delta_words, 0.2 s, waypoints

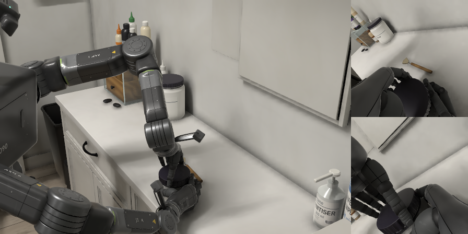R -6 764 1127, -28 20 94, 95 -11 30, 96, tips 15 -13 122, 23 103 125, 5 99 126, -13 98 122, -28 104 102. L -3 727 1122, 11 99 0, -6 0 -100, 86, tips -4 1 123, 28 -98 125, 9 -102 124, -11 -98 121, -28 -90 109. Camera 811, 0 43 90, 100 1 0

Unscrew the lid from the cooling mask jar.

R right 5 down 2 away 9 cw 2 close 12t503560498i497472504m500485499r500494501 L left 7 down 6 near 7 ccw 9 close 17t519447498i493536498m495524499r499509501l500500500
